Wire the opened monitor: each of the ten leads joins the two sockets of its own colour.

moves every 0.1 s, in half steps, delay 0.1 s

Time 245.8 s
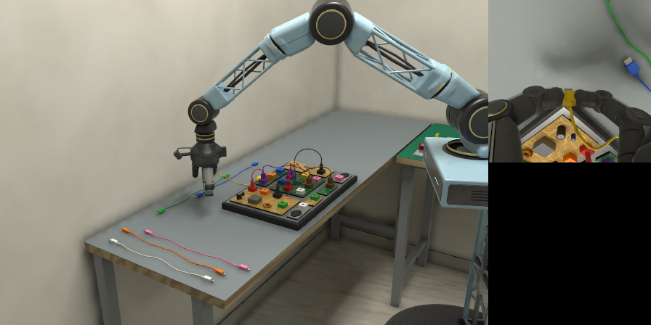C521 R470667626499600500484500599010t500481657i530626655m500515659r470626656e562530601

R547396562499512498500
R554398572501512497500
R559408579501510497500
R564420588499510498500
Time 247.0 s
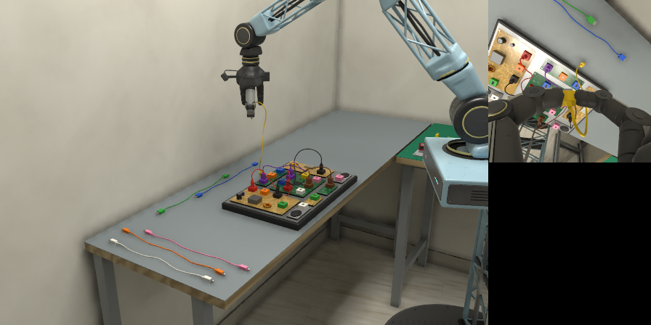C521 R509617678500600500506500600010t500481657i530626655m500515659r470626656e595499618

R523456530502504499500
R510468511501502497500
R503480503499502498500
R499490503
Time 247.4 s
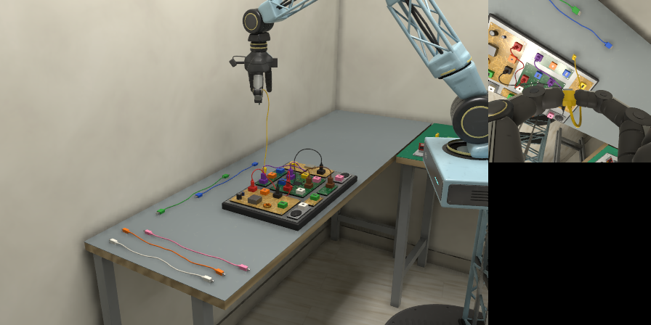C521 R514608686500600500510500600010t500481657i530626655m500515659r470626656e599497619

R500496500
hold
hold
hold
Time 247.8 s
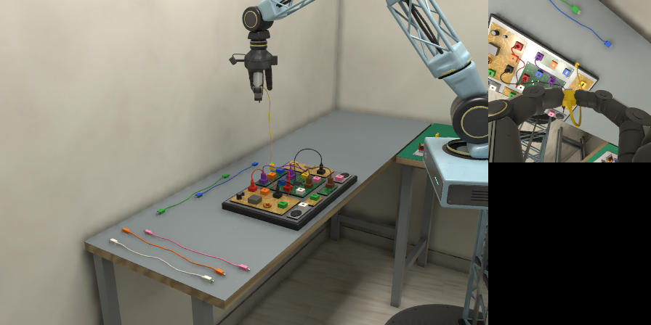C521 R514607686500600500510500599010t500481657i530626655m500515659r470626656e599497619

R502492499
R503484501
R508472504
R512466504500502500500
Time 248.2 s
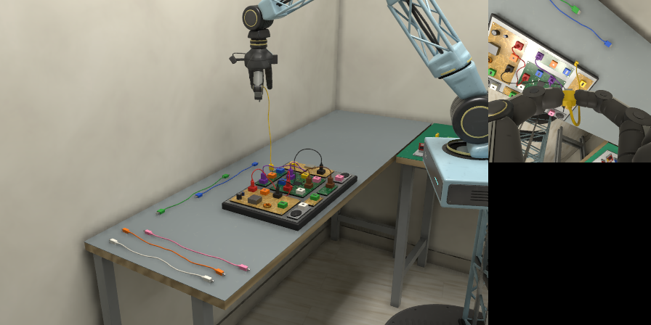C521 R514605687500600500510500599010t500481657i530626655m500515659r470626656e600496619

R520460508500504500500
R530458513500504500500
R543456519500506500500
R555458523500506500500
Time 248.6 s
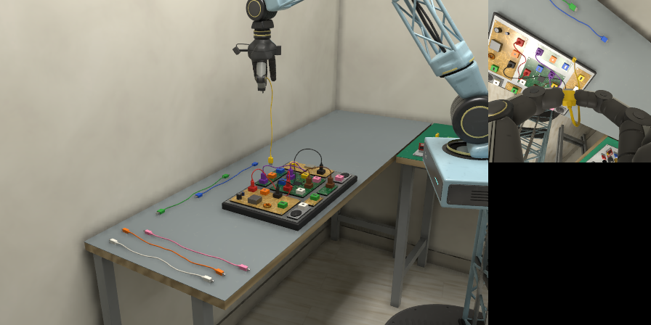C521 R518597688500600500512500599010t500481657i530626655m500515659r470626656e604493618

R569456529500508500500
R579456534500510500500
R592460540500510500500
R600464546501512497500
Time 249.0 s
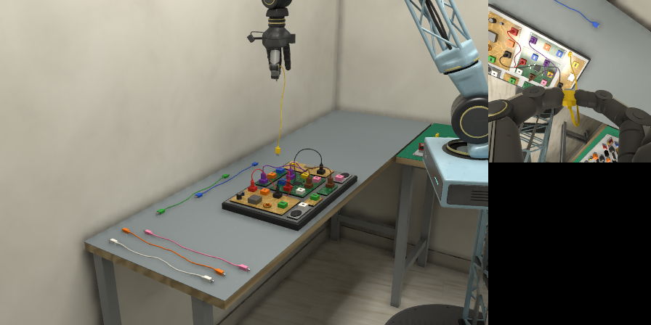C521 R534587695499600500519500598010t500481657i530626655m500515659r470626656e617487617

R612472550499514498500
R619480552499514498500
R629492555499514498500
R631498556499514498500
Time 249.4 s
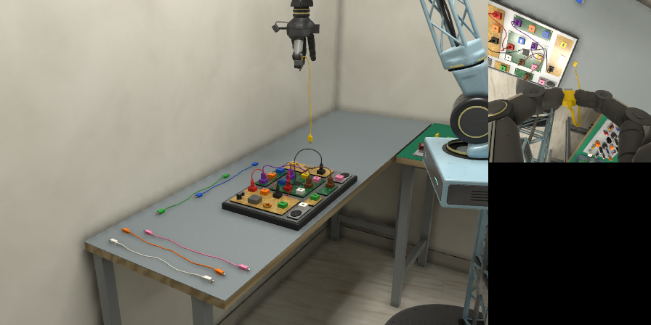C521 R555582705500600500528500596010t500481657i530626655m500515659r470626656e626483617

R631504556500514500500
R630508557502514499500
R625518554501512497500
R617528551501512497500
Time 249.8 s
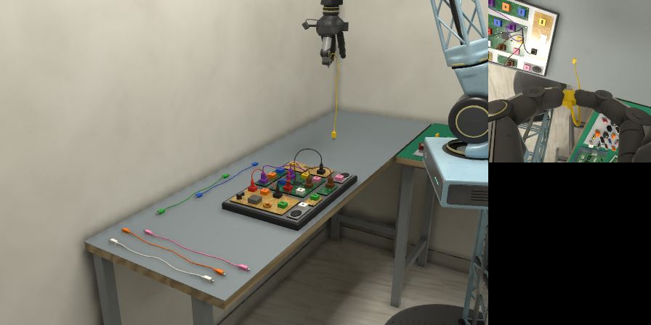C521 R586583719499600500538500592010t500481657i530626655m500515659r470626656e636481619

R605538546499512498500
R596544539499510498500
R577552533502508499500
R562556527502508499500
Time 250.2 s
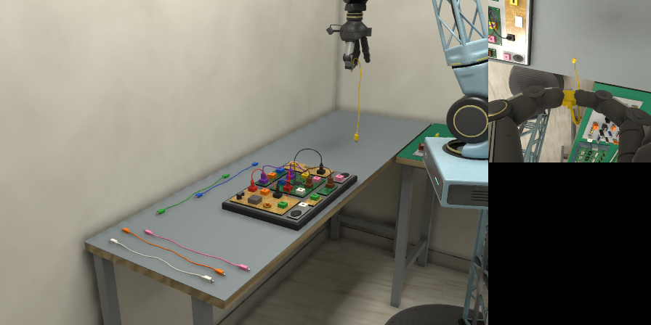C521 R606590727500600499545501589010t500481657i530626655m500515659r470626656e638481623

R540560518502506499500
R520562508501504497500
R497564497502500499500
R479564488500496500500
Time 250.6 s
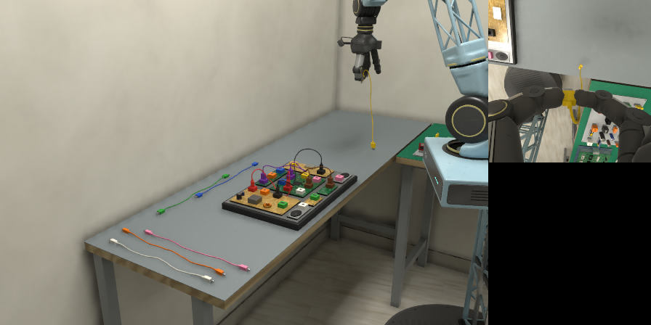C521 R615603732500600500549500587010t500481657i530626655m500515659r470626656e635483629

R459560480500488500500
R444556473502478499500
R429548467502470499500
R422540463500464500500
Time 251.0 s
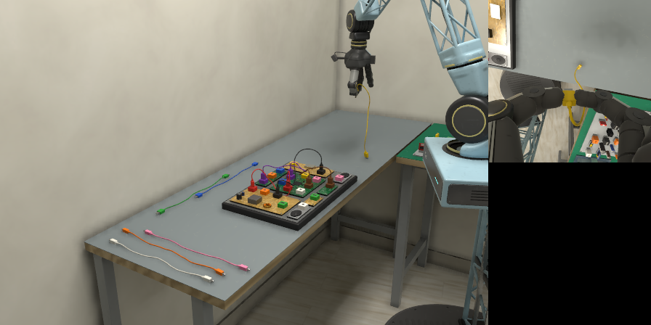C521 R606617727500600500538500592010t500481657i530626655m500515659r470626656e629486632

R412536459500456500500
R404536455502448499500
R399536452502440499500
R400538454501434497500
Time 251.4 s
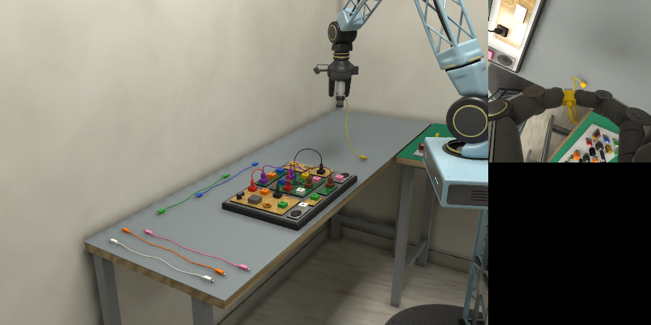C521 R587625718501600501504499600010t500481657i530626655m500515659r470626656e623488631

R404544455501430497500
R408552455503430497500
R416558459503436497500
R422562463504442499500
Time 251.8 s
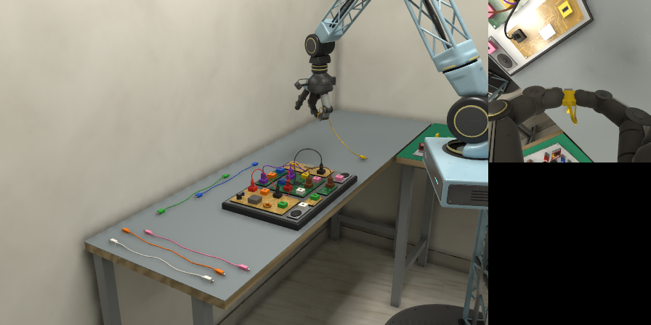C521 R567636708503600503455499589010t500481657i530626655m500515659r470626656e614493633

R432564468504450499500
R442562471504458501500
R451558475504466501500
R459556478504472501500
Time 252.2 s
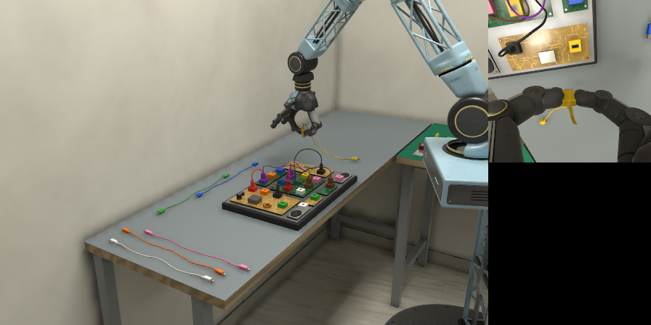C521 R553649701503600507426497568010t500481657i530626655m500515659r470626656e605499635

R469550483504480501500
R477546489503488501500
R487538494502494499500
R492530496
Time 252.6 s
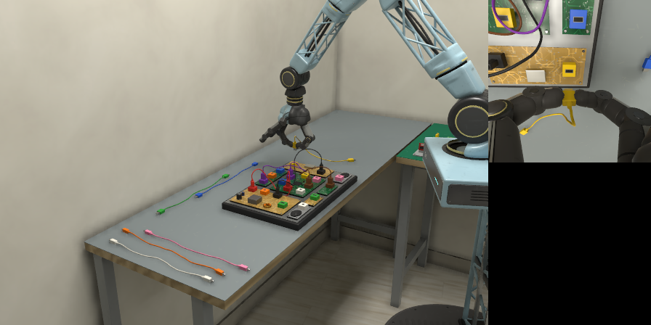C521 R547660698502600509418496557010t500481657i530626655m500515659r470626656e598504637

R497520497
R499512498
R500504500501500502500
hold
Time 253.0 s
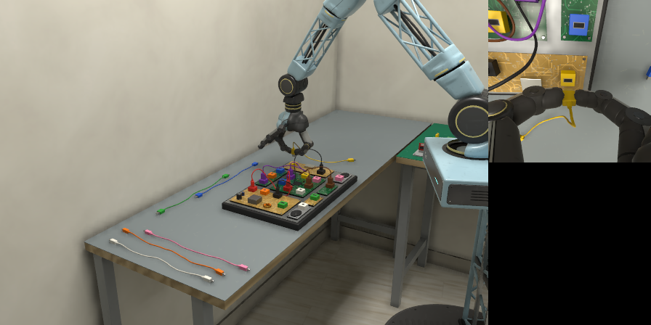C521 R546664698502600510418496557010t500481657i530626655m500515659r470626656e596505638

hold
R502504499498500501500
R504512499
R506518498497500503500
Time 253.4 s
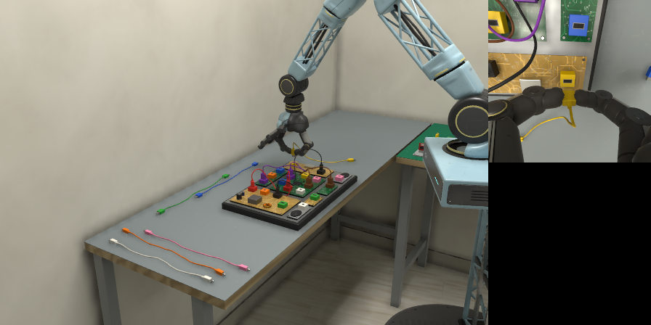C521 R546664697501600509418496557010t500481657i530626655m500515659r470626656e596506639

R506520498497500503500
R506520498
R501518497498500501500
R499512498
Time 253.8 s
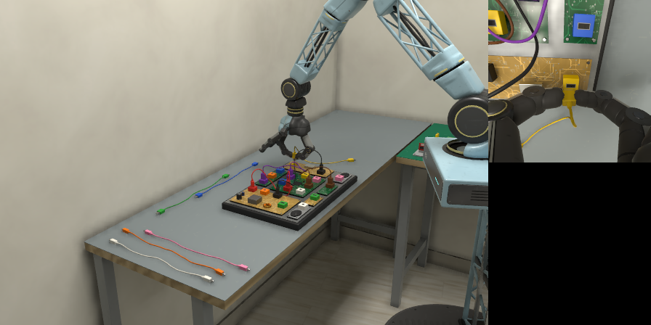C521 R547668697500600508418496557010t500481657i530626655m500515659r470626656e596507641

R501506502
hold
hold
R501500502
R499498503
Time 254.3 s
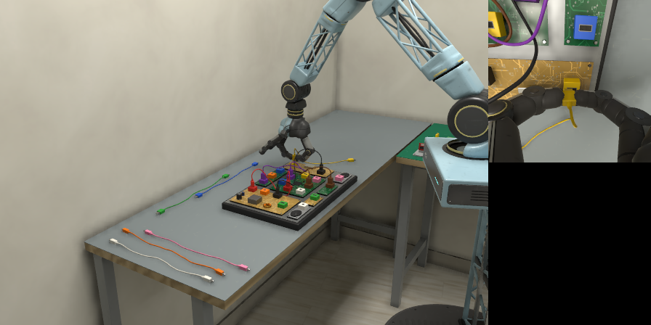C521 R547669697500600507418496557010t500481657i530626655m500515659r470626656e596507642

R498498505
R495498504
R495502504
R498506501
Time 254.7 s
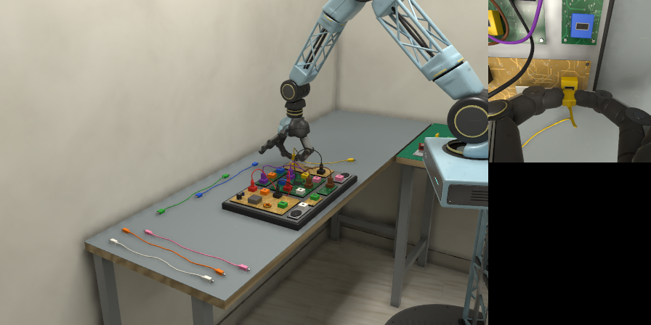C521 R547669698500600507418496557010t500481657i530626655m500515659r470626656e596508642

R500514500
R500520500
R501522502
R501524502
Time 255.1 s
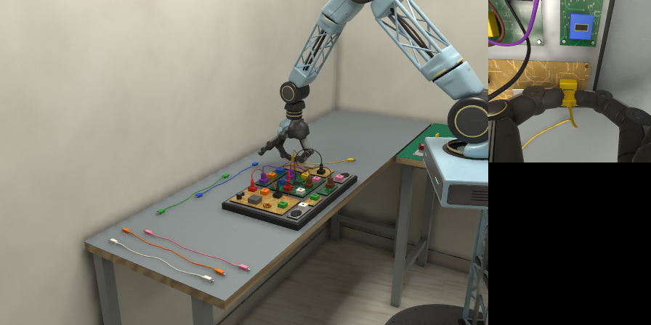C521 R546671698500600507418496557010t500481657i530626655m500515659r470626656e595509643

hold
hold
R501510502t500512494m500481490
R501504502t500500501m500499500
Rt500499500
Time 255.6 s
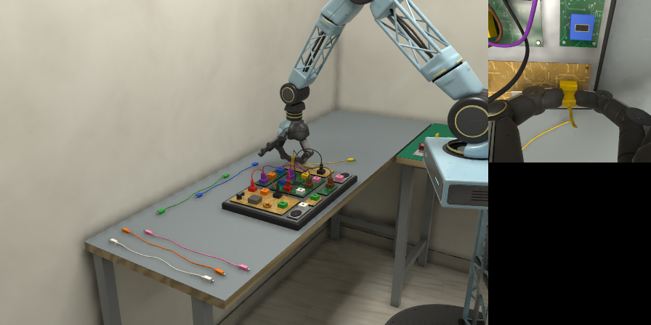C521 R546672698500600507418496557010t500481657i530626655m500515658r470626656e594509643

R503504501m500501500
R500502500t500499499
R499496498
R499484496t500495500m500504500
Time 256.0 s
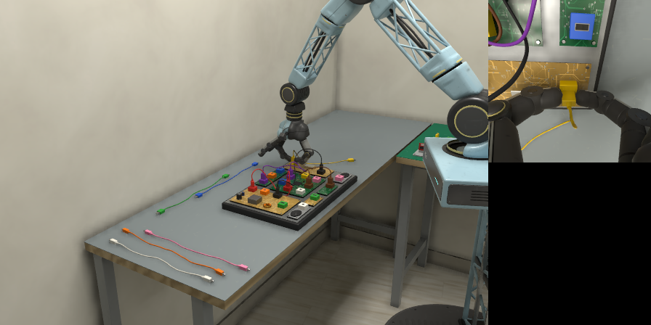C521 R546672698500600507418496557014t500479657i530626655m500517659r470626656e595509643

R496472493t500490501i500499501m500510500r500499501
R494456489498500501500t500490501m500512501
R491446486496500501500t500495501m500508501
R490442484496500499500m500503501
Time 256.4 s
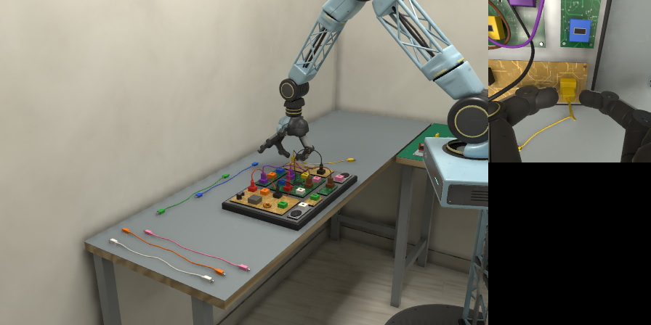C521 R545666696500600507418496557029t500472658i530625656m500524659r470626656e597506641

R488444485496500499500i500500501
R490458489
R494472494
R497488497
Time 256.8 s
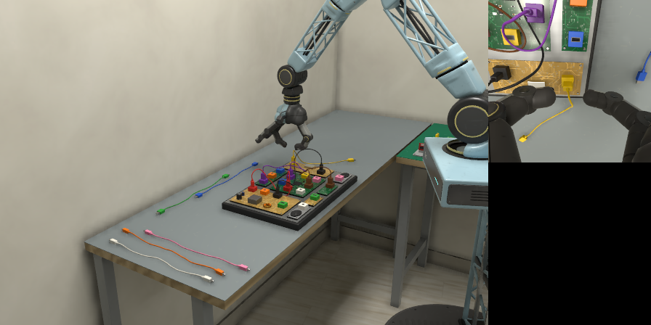C521 R543655693500600504418497557034t500470658i530626656m500528660r470625656e602501637

hold
R500500500498500501500
hold
hold
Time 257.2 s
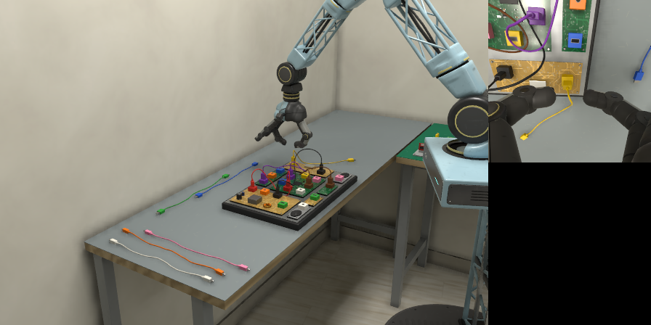C521 R543654693500600504418498557034t500470658i530625657m500528660r470625656e602500636

R500486500t500502500m500498500
R503470501500498500500t500502499i500499501m500496499r500499501
R512456504500488500500t500508496i500496503m500487494r500496503
R523450511500476500500t500500499i500499500m500499500r500499500
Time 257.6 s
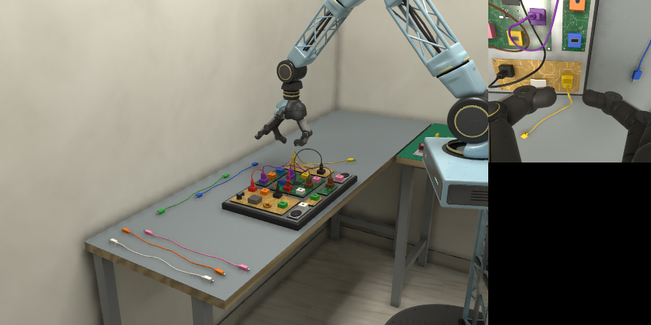C521 R543649693499600503417498556030t500472658i530625657m500525660r470625657e606498635

R541458522499458498500t500506498i500498502m500491497r500498501
R558470529499442498500t500498502i500503498m500505503r500503498
R569486533499430498500m500504502
R574496536499424498500
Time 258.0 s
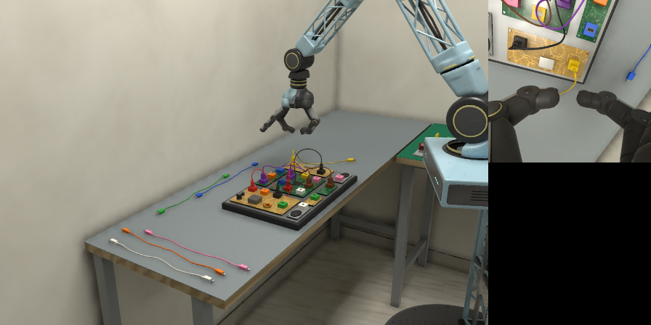C521 R551642697499600503405498530020t500475656i530624658m500519658r470623658e614494637

R572500538499424498500
R574502538499424498500
R574506538499424498500
R574510536499424498500
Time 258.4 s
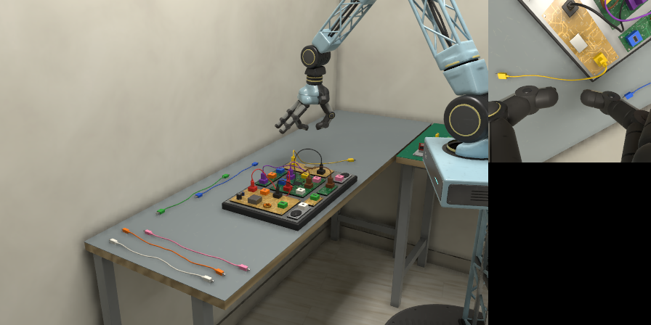C521 R566642705498600502403499475028t500473658i530624658m500524660r470625657e626492644

R574522538499422498500
R577538539499420498500
R579556540501420497500
R579574540501418497500e549534574
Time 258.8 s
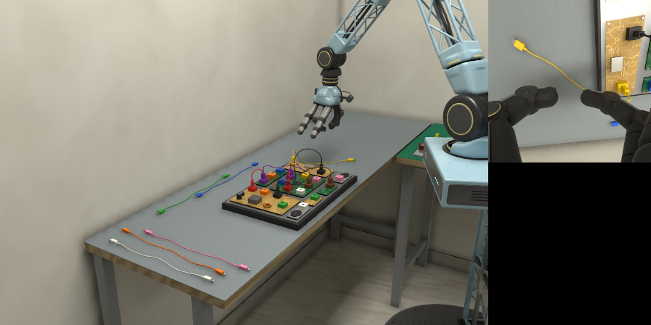C521 R582646713498600500433499426028t500473658i530624658m500524660r470625657e637493653

R581588540501418497500
R579594540502418499500
R571588535502426499500
R558576527502442499500
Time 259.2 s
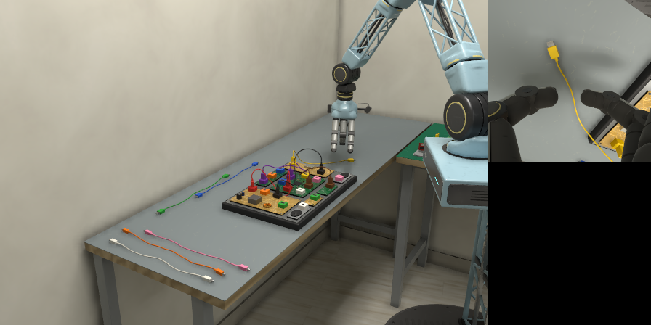C521 R599664722499600500488500401028t500473658i530624658m500524660r470625657e647502670

R541560520502458499500
R523540511502476499500
R510522505
hold
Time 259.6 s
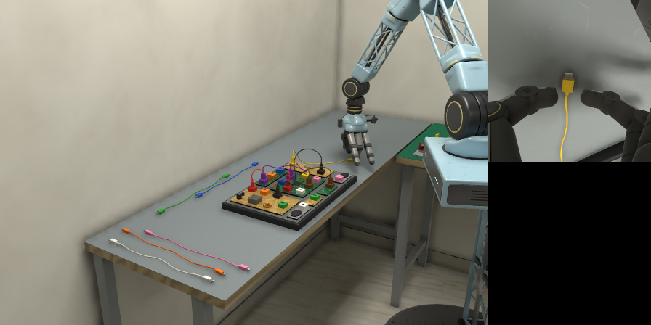C521 R608677726499600500521500402028t500473658i530624658m500524660r470625657e653511681

R500502500500500500500
hold
hold
R498508501499504498500
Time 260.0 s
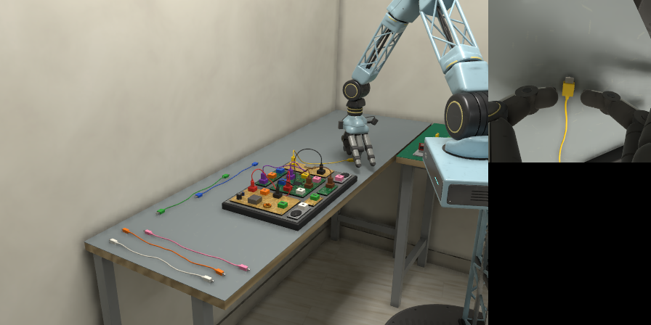C521 R609678727499600500522500402028t500473658i530624658m500524660r470625657e653511682

R496516499499508498500
R494522500500510500500
R494522500500510500500
R497518499
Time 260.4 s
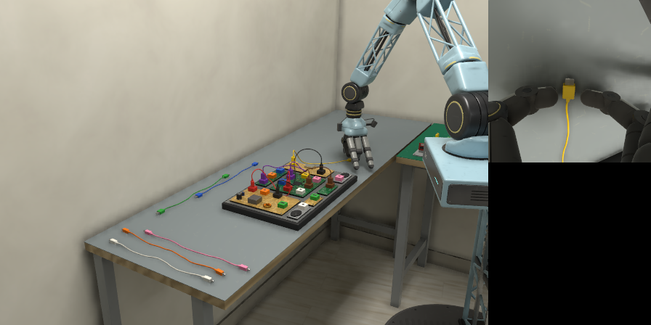C521 R608681727500600500517500402028t500473658i530624658m500524660r470625657e650513683

R497512499
hold
hold
Rt500505500m500497500
